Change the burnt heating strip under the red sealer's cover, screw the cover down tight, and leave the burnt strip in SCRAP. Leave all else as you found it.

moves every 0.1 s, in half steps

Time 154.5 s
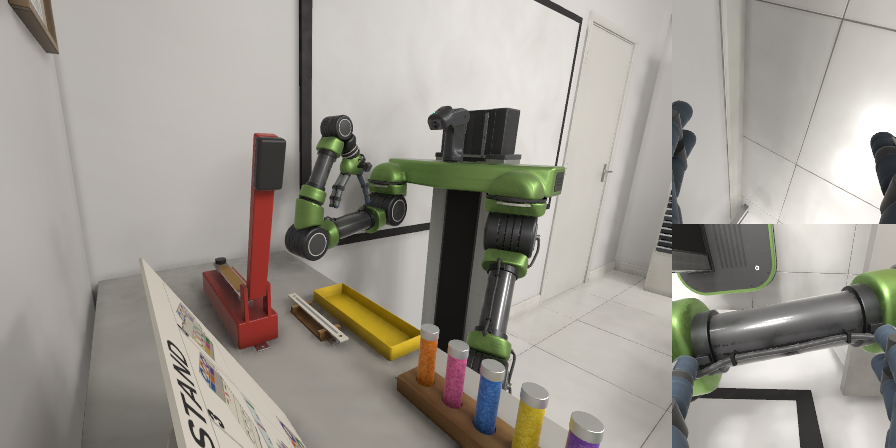C513 R514544515500600500424500435126t500425646i512574647m488574647e481569485 L540688325476588458570545555126t500575645i512426647m488426647e586626412

R501500502 L501498502t500499500i500501500m500501500
L502502509500504500500t500491500i500509500m500509500
L504506522498508501500t500488500i500512500m500512500
L510516546495520503500t500489500i500511500m500511500
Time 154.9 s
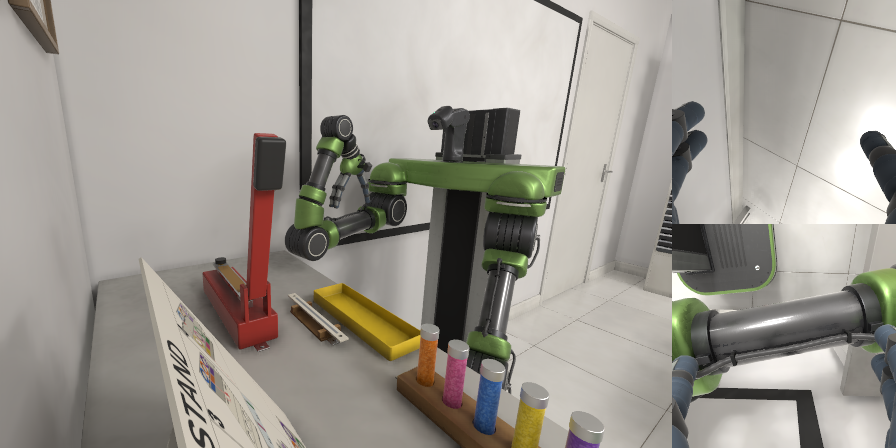C513 R514544515500600500424500435126t500425646i512574647m488574647e481570485 L540689327475588459571545553112t500565646i512436647m488436647e587627413

L518524576489534503500t500489500i500511500m500511500
L529528604485548502500t500489500i500511500m500511500
L538526623479560502500t500489500i500511500m500511500
L546516633473568499500t500489500i500511500m500511500
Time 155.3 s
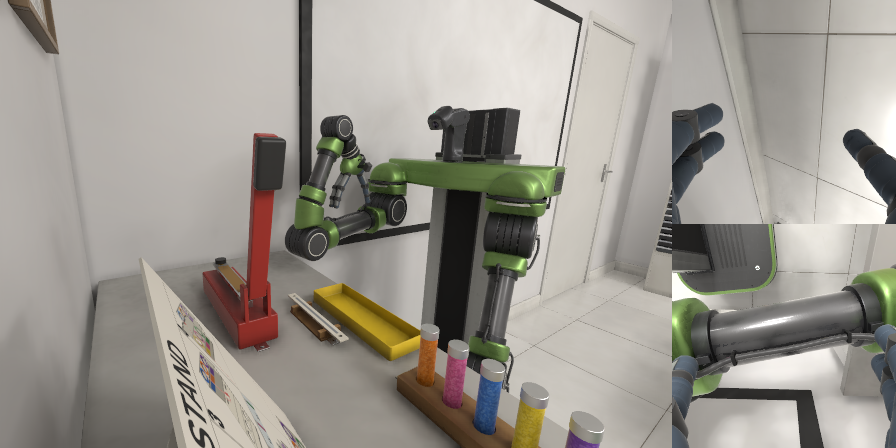C513 R514544515500600500424500435126t500425646i512574647m488574647e481570485 L544693342464584459581550531086t500552646i512449647m488449647e595639428

L550508634470574496500t500489500i500511500m500511500
L550498632467576493500t500489500i500511500m500511500
L549490630466578488500t500489500i500511500m500511500
L547484629467580484500t500489500i500512500m500512500
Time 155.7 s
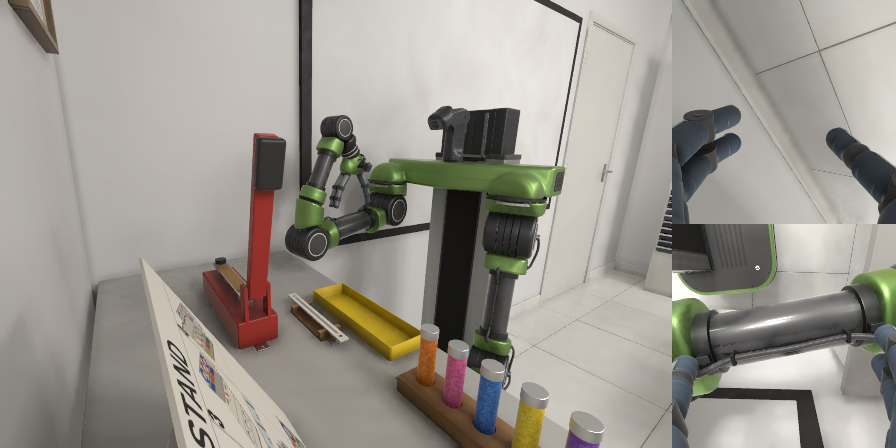C513 R514544516500600500424500435126t500425646i512574647m488574647e481570485 L551693361451579463587548488060t500539646i512462647m488462647e610649452

L544478631468580481500t500499500i500501500m500501500
L545476637469582477500t500487497i500510498m500510498
L545474643472582473500t500495500i500505500m500505500
L546474648477580471500t500488497i500510498m500510498
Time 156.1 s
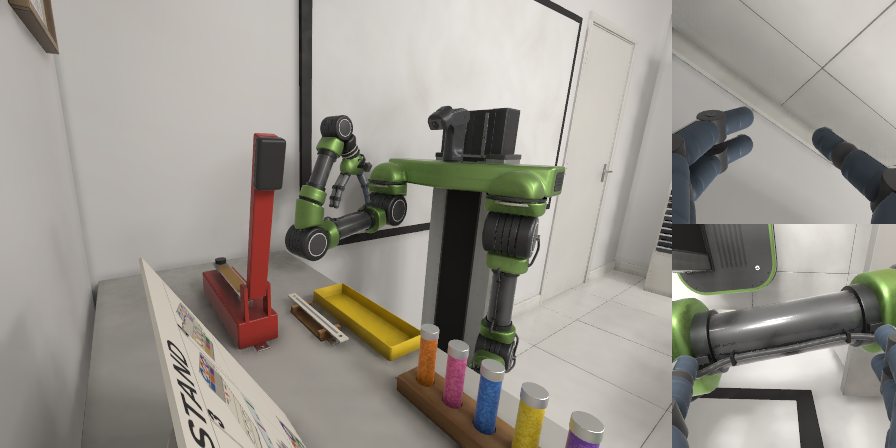C513 R514544516500600500424500435126t500425646i512574647m488574647e481570485 L557690382447580472578533446042t500530645i512470646m488470646e624650473

L547472644481574470500t500476492i500520495m500520495
L541474626487562473500t500502501i500499501m500499501
L535480597491546481500i500494502m500494502
L524486563495530488500
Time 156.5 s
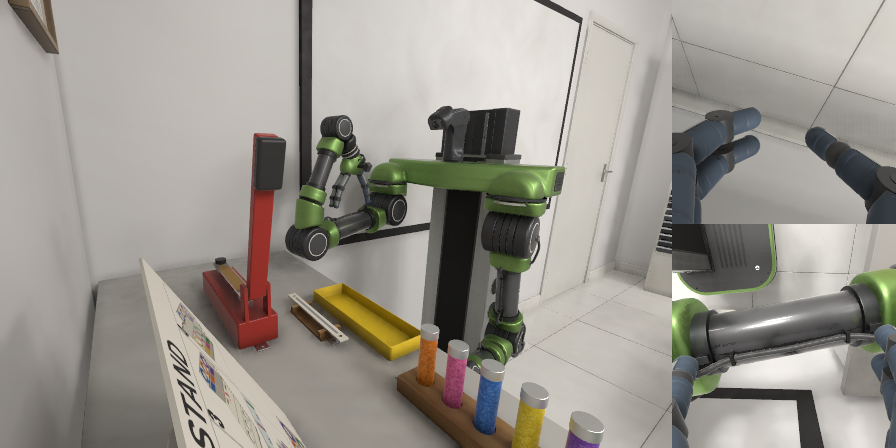C513 R514544516500600500424500435126t500425646i512574647m488574647e481570485 L563686401451585482560518422037t500527645i512473646m488473646e638646486

hold
L506496516
hold
hold
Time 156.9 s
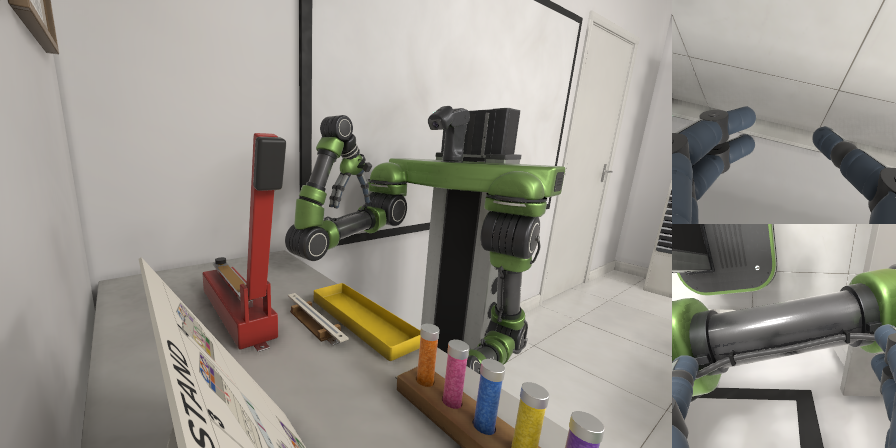C513 R514544516500600500424500435126t500425646i512574647m488574647e481570485 L565685404452586484556517419042t500530646i512471647m488471647e641645489

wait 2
R501496502 L502498501
R502492501e500494500 L502492501e497494497
R502484501e500486500 L500484500e497486497
R502476501e500478500 L500476500e497476497
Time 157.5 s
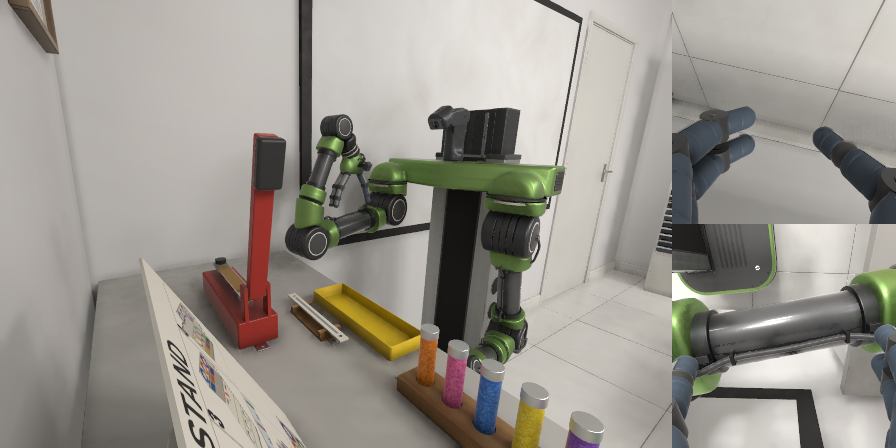C513 R514543515500600500424500435126t500425646i512574647m488574647e481569485 L565685404452586484556517419042t500530646i512471647m488471647e641644489

R501468502e499470502 L500468500e499468498
R501458502e499460502 L502458501e499458498
R501450502e499452502 L502450501e499450498
R501440502e500442500 L502440501e499444498
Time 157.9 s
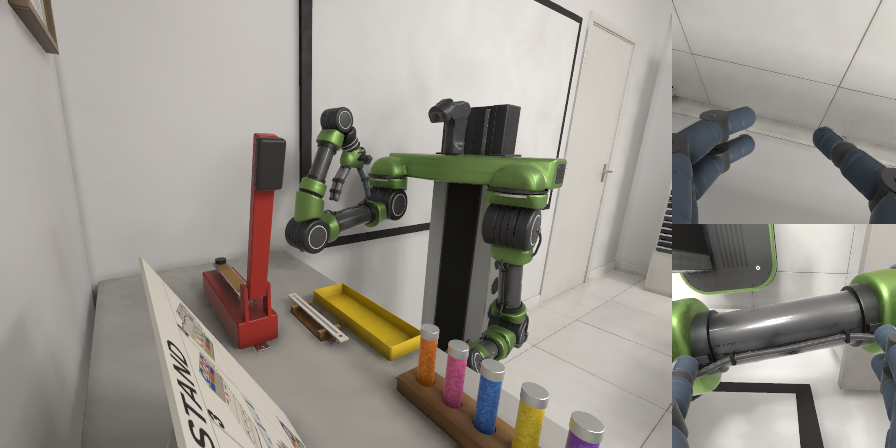C513 R514538516500600500424500435126t500425646i512574647m488574647e481563485 L565679404452586484556517419042t500530646i512471647m488471647e641639489

R502434501e498434499 L500432500e497442497
R502428501e498430499 L499428502e497442497
R502432501e498434499 L499432502e497442497
R501436502e500438500 L501438502e499442498
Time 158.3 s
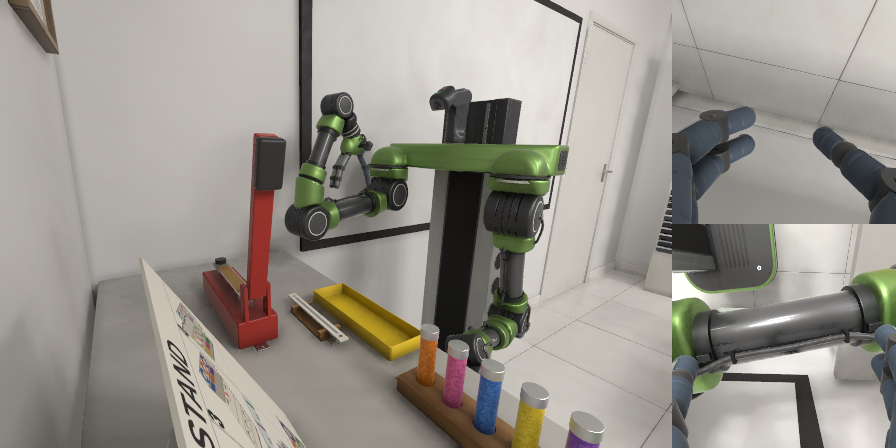C513 R514528515500600500424500435126t500425646i512574647m488574647e481553485 L565669404452586484556517419042t500530646i512471647m488471647e641630489

R501442502e500444500 L502442501e499442498
R501442502e499444502 L502442501e499442498
R501442502e500444500 L500440500e499442498
R502440501e500442500 L500438500e499442498
